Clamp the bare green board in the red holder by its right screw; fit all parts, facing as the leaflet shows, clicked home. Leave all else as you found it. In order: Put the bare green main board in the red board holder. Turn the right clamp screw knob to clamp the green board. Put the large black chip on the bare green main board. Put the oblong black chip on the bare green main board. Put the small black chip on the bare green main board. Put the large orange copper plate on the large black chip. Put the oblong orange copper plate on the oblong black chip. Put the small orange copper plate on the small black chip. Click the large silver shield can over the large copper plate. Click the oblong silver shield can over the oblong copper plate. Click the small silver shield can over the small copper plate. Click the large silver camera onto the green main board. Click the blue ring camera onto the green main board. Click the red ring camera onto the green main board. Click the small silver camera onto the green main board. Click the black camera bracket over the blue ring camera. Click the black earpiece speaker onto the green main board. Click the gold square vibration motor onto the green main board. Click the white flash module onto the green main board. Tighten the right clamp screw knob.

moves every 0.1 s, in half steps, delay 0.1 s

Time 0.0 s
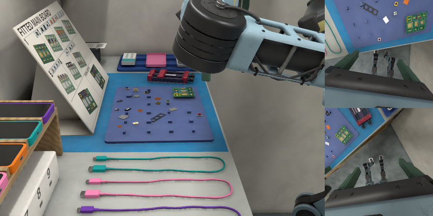C524 R563555535499600500539500592110e612518592 L535577467500600501539499592110e522535392

hold
B500502504
B500506516
B499512532
B498519547
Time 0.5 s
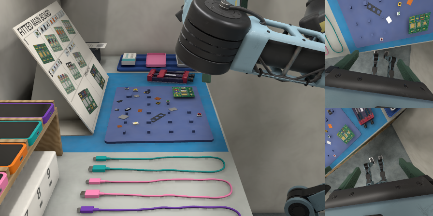C524 R562555533499600500537501593110e610518591 L535577465500600501537499593110e523535389

B498524558
B498526566
B497527570
B497528570
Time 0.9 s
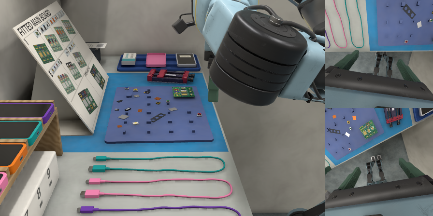C524 R547555505499600500519500598110e586518574 L533577433500600501518499598110e534535361

B497526567
B497523559
B498519548
B499513534
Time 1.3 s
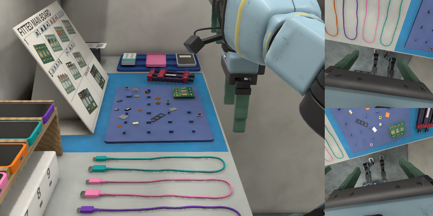C524 R538555477499600500501500600110e562518549 L538577404500600501501499600110e554535330

B500507519
hold
hold
hold
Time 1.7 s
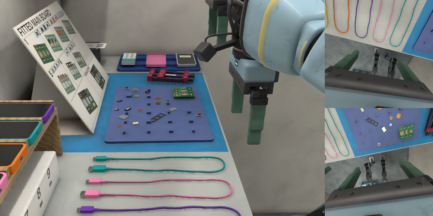C524 R536555467499600500495500600110e555518540 L541577394500600501495499600110e561535321

hold
hold
hold
hold
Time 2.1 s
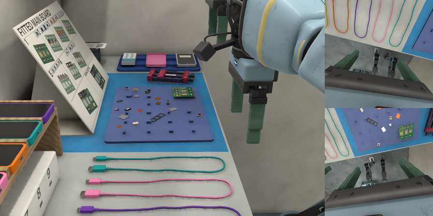C524 R536555467499600500495500600110e555518540 L541577394500600501495499600110e561535321

hold
R501500498
R504500495497502498500
R506502489494506495500
R511504483489508494500
R515504478486510492500
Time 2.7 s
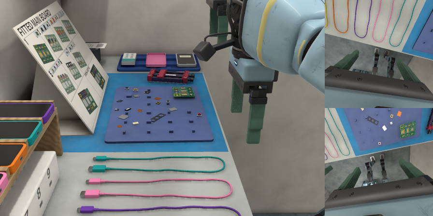C524 R537555467501600498496502600110e555518540 L541577394500600501495499600110e561535321

R520502472483514489500e502502504
R522500466481518485500e503500505
R526498462479520481500e502504507
R528494458475524477500e501510508
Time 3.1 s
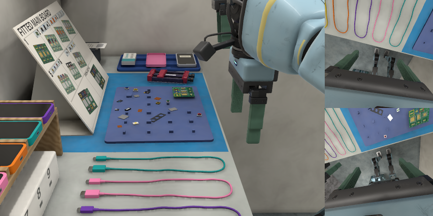C524 R541556460508599485508514599110e555519541 L541577394500600501495499600110e561535321

R530490452473528473500e500512510
R533482449471530469500e500512510
R532476447472534465500e500514510
R531470445471538459500e501514511
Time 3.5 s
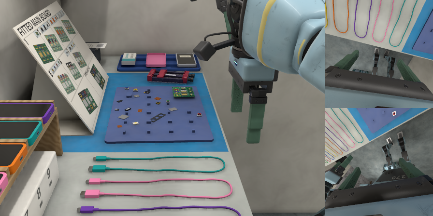C524 R547554452520592467528527592110e555521543 L541577394500600501495499600110e561535321

R529460444471540453500e501514511
R525450446470542448500e502516514
R517442447471544441500e502518514
R507436449473546435500e502518514
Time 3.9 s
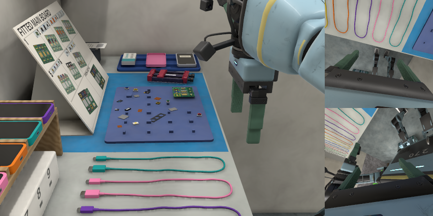C524 R554545438535570438566529569110e555524545 L541577394500600501495499600110e561535321

R498430455472548429500e502522514
R486424460473548425500e503520515
R471424469474546418500e503520515
R455424477475546413500
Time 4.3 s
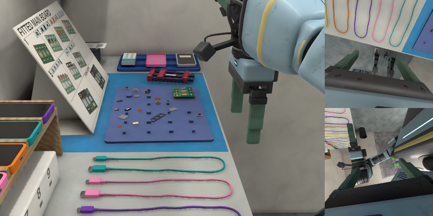C524 R554532429537540416591503542110e556527548 L541577394500600501495499600110e561535321

R437428486476546409500
R423436497475546406500
R410450507474546405500
R398464519473544402500
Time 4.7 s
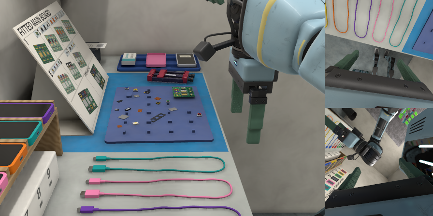C524 R541514425516500401579440513110e557531551 L541577394500600501495499600110e561535321

R391480528473542399500
R388500538472544401500
R386520550473546402500
R389538559474546405500
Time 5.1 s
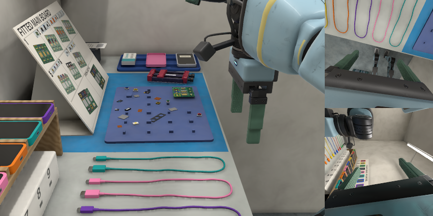C524 R518509431476483404520403512110e558535554 L541577394500600501495499600110e561535321

R391552569473548409500
R399568578475550413500
R410580587478552416500e507514511
R428590591482552419500
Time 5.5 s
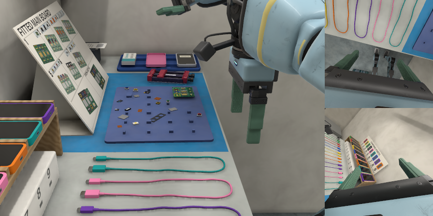C524 R495520445437497422462414535110e560537557 L541577394500600501495499600110e561535321

R446598593484552423500
R465600592486552428500
R484602590489550430500
R503598587492546433500
